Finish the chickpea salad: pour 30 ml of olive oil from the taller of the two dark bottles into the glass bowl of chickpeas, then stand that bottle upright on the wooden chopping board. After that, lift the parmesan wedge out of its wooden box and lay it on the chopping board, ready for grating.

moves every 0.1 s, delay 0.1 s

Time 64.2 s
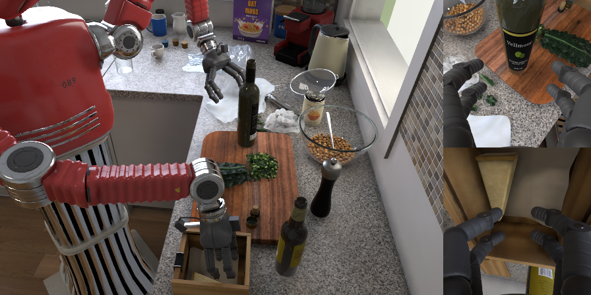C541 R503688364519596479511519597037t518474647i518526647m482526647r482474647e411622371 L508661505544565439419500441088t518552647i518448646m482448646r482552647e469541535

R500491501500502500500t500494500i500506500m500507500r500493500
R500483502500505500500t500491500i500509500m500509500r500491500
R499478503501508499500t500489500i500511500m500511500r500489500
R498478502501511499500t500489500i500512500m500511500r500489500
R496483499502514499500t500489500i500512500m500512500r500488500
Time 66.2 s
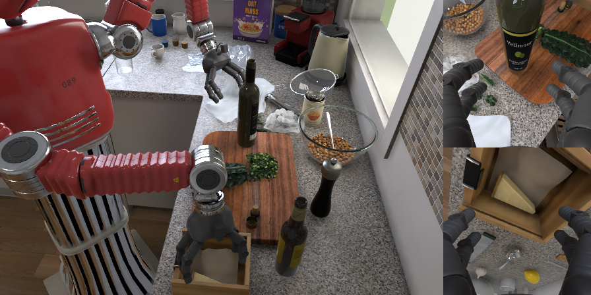C541 R496675357503598478592505538108t518438646i518562646m482562646r482438646e412616371 L508661505544565439419500441088t518552647i518448646m482448646r482552647e469541535

R500500500501518498500
R500500500502518498500
R500500500502518498500
R500500501502517498500
R500500500501513499500
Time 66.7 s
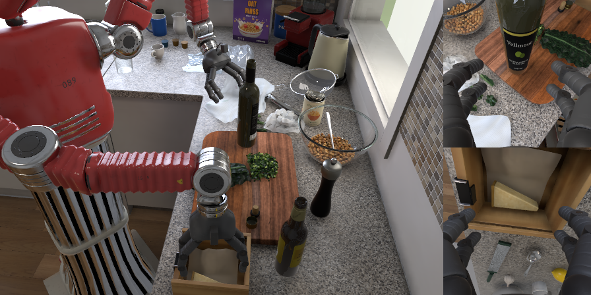C541 R496676357500598481600501506108t518438646i518562646m482562646r482438646e414616376 L508661505544565439419500441088t518552647i518448646m482448646r482552647e469541535

R500500500501507500500
hold
hold
R499498501
hold
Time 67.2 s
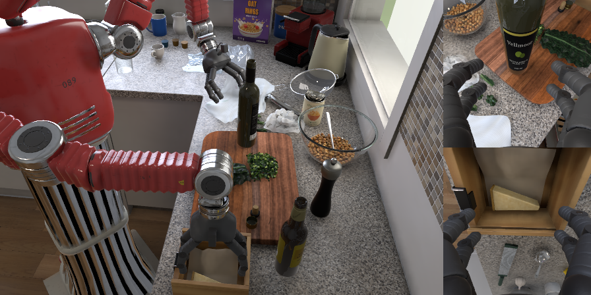C541 R496676358498598482600501497108t518438646i518562646m482562646r482438646e415616379 L508661505544565439419500441088t518552647i518448646m482448646r482552647e469541535

hold
hold
R500498500 L500501500e496503505
L500505500e492507508
L499509500e491512509
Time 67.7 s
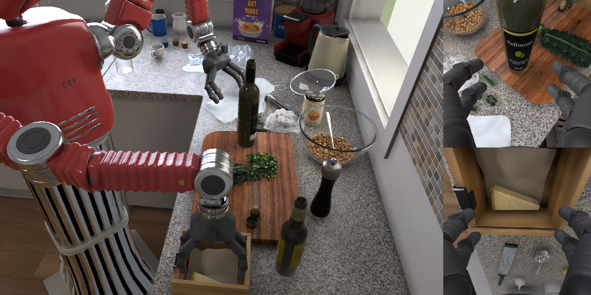C541 R496676357498598482600501497108t518438646i518562646m482562646r482438646e415616378 L508661505544565439419500441088t518552647i518448646m482448646r482552647e468542536

L499512501e492515507
R499497500e498506491 L500515500e493518506
Re498507491 L500517500e493520505
Re499510493 L499518501e494521504
Re500511495 L499519501e495521503
